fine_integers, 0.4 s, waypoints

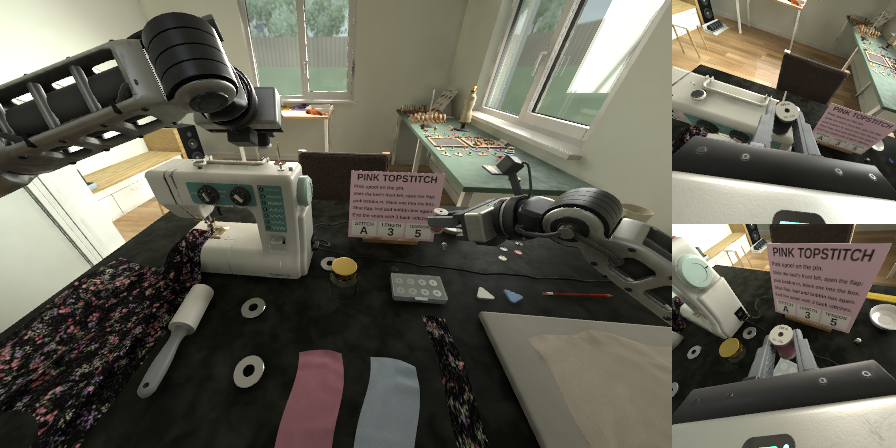R 544 -169 220, 70 51 -50, 59 -81 0, 25. L 552 191 387, 89 12 -45, 14 -99 0, 25. Base. Head 6 34. Camera 128 9 478, 82 8 -56, 10 -99 0
54379,-16900,21963,-23547,-7752,-13632,2546,55208,19084,38703,-26058,-1768,-16114,2482,0,0,0,1003,6006

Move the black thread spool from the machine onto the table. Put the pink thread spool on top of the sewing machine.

55736,-8657,30679,-22925,-8699,-13237,1959,48026,18166,34035,-26099,-1805,-16031,1989,-5,-3,-2,999,5992
